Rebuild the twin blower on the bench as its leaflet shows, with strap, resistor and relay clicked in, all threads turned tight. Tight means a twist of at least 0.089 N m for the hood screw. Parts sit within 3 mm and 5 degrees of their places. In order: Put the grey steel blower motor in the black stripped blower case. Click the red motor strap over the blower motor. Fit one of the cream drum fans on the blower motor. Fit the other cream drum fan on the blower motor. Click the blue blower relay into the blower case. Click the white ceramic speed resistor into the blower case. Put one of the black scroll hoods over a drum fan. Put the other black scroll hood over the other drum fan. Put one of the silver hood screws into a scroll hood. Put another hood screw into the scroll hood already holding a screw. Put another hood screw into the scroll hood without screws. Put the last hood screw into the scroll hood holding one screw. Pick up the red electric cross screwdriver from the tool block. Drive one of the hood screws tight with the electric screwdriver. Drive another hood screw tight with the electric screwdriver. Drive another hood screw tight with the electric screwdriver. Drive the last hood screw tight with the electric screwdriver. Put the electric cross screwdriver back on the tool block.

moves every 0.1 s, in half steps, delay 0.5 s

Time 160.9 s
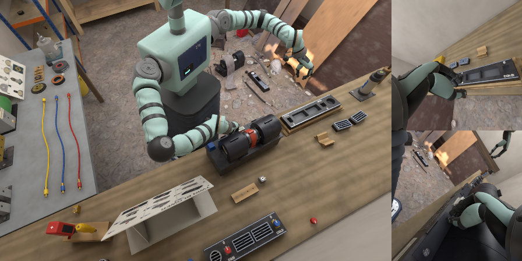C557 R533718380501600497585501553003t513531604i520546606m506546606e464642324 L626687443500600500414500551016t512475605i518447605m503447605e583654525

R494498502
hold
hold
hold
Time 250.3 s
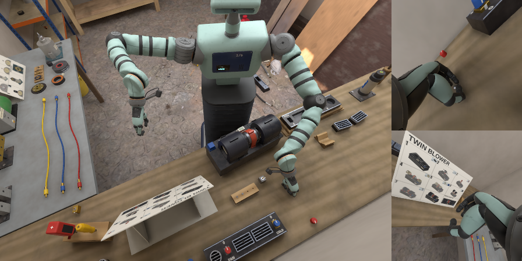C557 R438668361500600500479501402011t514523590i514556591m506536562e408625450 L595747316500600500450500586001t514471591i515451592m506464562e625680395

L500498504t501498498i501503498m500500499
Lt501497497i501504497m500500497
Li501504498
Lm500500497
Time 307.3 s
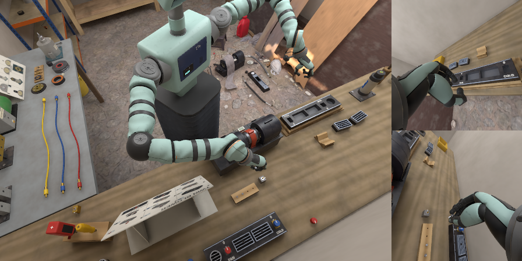C557 R547687328505600499599495491002t512533604i521549605m506546605e450629321 L627687443499600500415499552009t514476591i515445591m505463562e587618523

R463498608502472498500e508504500
R465500608500470498500e518506500
R465506604500470498500
R469532586500468498500
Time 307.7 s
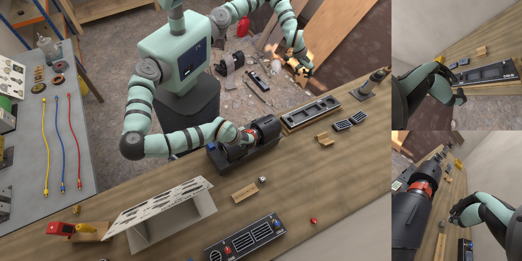C557 R541686348507600499599493510002t512533604i521549605m506546605e447629321 L627687443499600500414499552009t514476591i515445591m505463562e587618523

R476562564500466498500
R488582534500470498500
R496586508500476498500
R500572492500486498500
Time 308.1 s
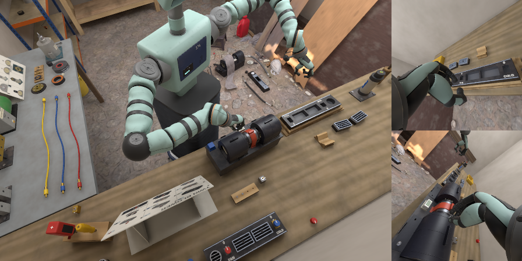C557 R534687372509600500595491531002t512533604i521549605m506546605e449630321 L627687443500600500415500552009t514476591i515445591m505463562e587618523

R504552488
R502536490
R500524494500500500500
R502516496
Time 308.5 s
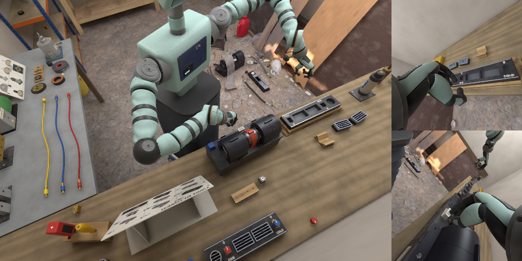C557 R530701383510599502585490552002t512533604i521549605m506546605e453641322 L627687443499600500415500552009t514476591i515445591m505463562e587618523

R500514496
R498508498
hold
hold
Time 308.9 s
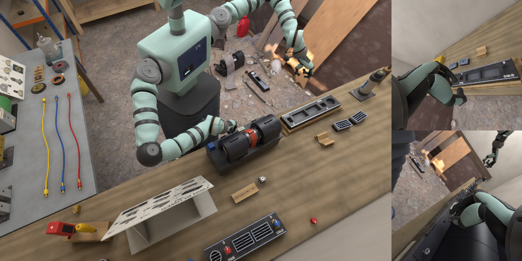C557 R531713381510599502582490556002t512533604i521549605m506546605e453648323 L627687443500600500415500552009t514476591i515445591m505463562e587618523

hold
hold
R498498498
R498502498
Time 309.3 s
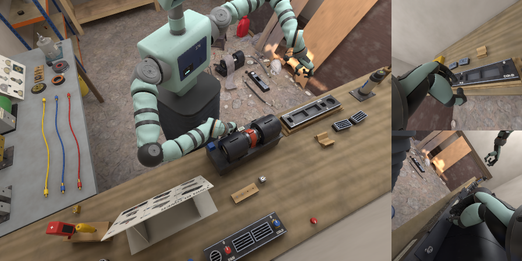C557 R532716380510599502582490556002t512533604i521549605m506546605e453650324 L627687443500600500415500552009t514476591i515445591m505463562e587618523

R498504498
hold
R498500500
R498502500
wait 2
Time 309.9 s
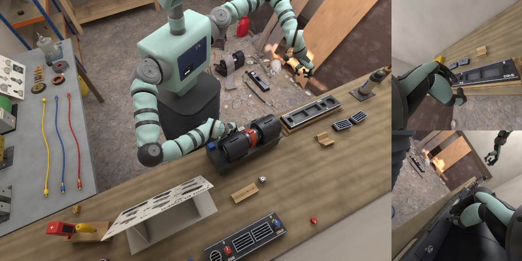C557 R532717380510599502583490556002t512533604i521549605m506546605e453650324 L627687443500600500414500552009t514476591i515445591m505463562e587618523

hold
R496498502
R494498502
hold
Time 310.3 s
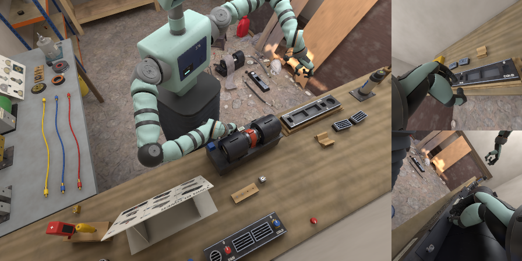C557 R532717380510599502583490556002t512533604i521549605m506546605e453650324 L627687443500600500415500552009t514476591i515445591m505463562e587618523

hold
hold
hold
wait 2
R500498500
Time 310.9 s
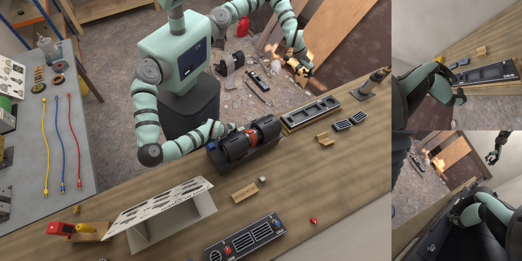C557 R531717380510599502583490556002t512533604i521549605m506546605e453651324 L627687443500600500414500552009t514476591i515445591m505463562e587618523

hold
hold
hold
hold
R498500500
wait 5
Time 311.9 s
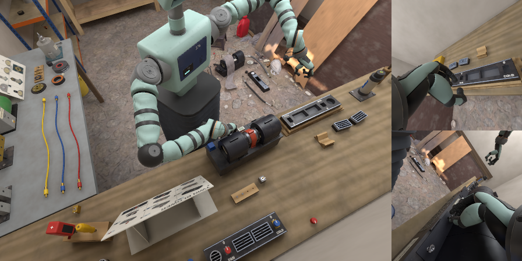C557 R532717380510599502583490556002t512533604i521549605m506546605e453651324 L627687443500600500415500552009t514476591i515445591m505463562e587618523

hold
R496498502
hold
hold
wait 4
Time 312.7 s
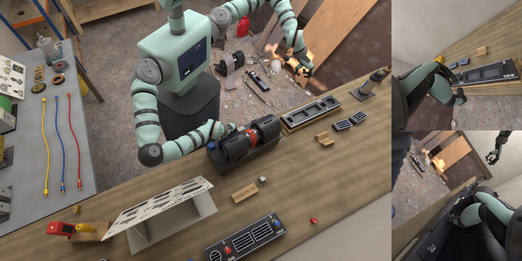C557 R531718380510599502583490556002t512533604i521549605m506546605e453651324 L627687443500600500414500552009t514476591i515445591m505463562e587618523

hold
hold
hold
hold
hold
R498500500
R498502500
R498502502
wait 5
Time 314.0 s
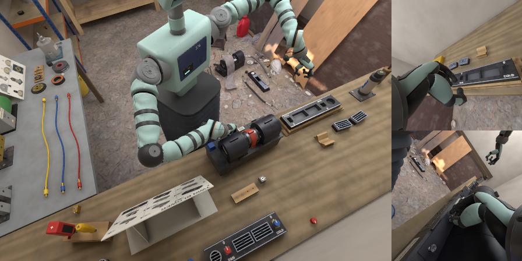C557 R531719380510599502583490556002t512533604i521549605m506546605e453652324 L627687443500600500415500552009t514476591i515445591m505463562e587618523

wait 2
R498490502
R498484502
R498480502
R498482500
hold
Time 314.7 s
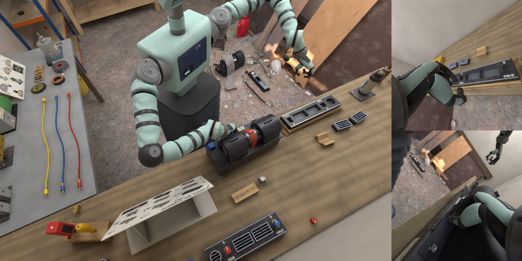C557 R531719380510599502583490556002t512533604i521548605m506546605e453652324 L627687443500600500414500552009t514476591i515445591m505463562e587618523

hold
hold
hold
hold
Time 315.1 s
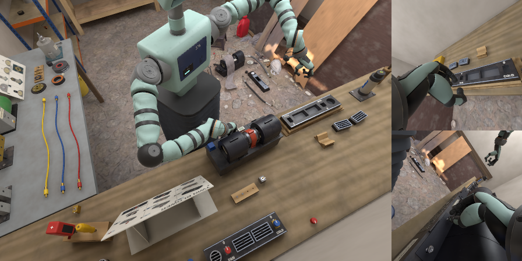C557 R531716380511599502582490556000t513535604i520547605m506546605e453650324 L627687443500600500414500552009t514476591i515445591m505463562e587618523

R494468506500504500500t500499500m500501500
R492436510502512500500t500495500i500503500m500504500
R494414508502524502500t500491501i500506500m500507500
R496400500502534502500t500490501i500506501m500507501
R500398484502542502500
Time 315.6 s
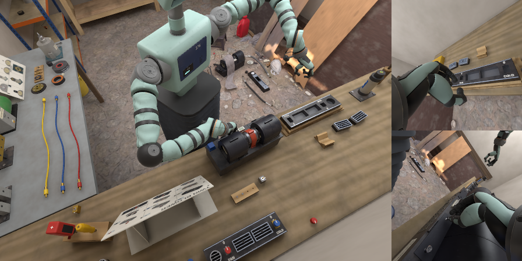C557 R532715380510599502583490556000t513536604i520547605m506546605e453649324 L627687443500600500415500552009t514476591i515445591m505463562e587618523

R504408464502546504500i500502500m500502500
R508436436502548504500
R511466412500546502500
R513486400500542502500
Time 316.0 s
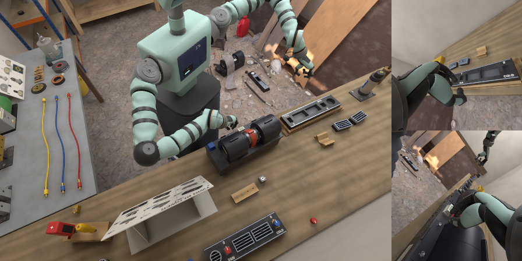C557 R531698381510599502591490541011t513528604i520552605m506552605e451643322 L627687443500600500414500552009t514476591i515445591m505463562e587618523

R513494396502540502500
R511498396502538502500
R511500396500540502500
R513508398500542502500e500496500
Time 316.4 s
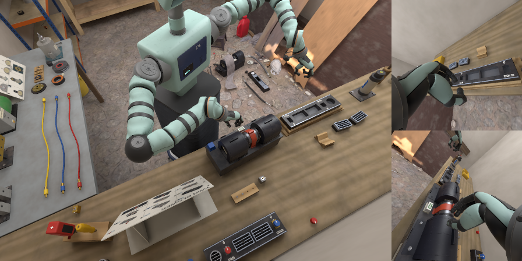C557 R533684368508600500599492506016t513525605i520554605m506554605e447633321 L627687443499600500415500552009t514476591i515445591m505463562e587618523

R513522402500542502500e508506500
R509548418500544502500e516524500
R508572434500544502500e526544502
R506588450498542502500
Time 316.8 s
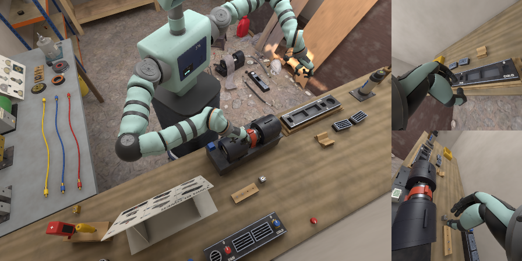C557 R535684345506600500597494476017t513525605i520554605m506554605e442630321 L627687443500600500415500552009t514476591i515445591m505463562e587618523

R504596462498540502500
R502600468500540502500
R502600468500540502500
R504598468500538502500
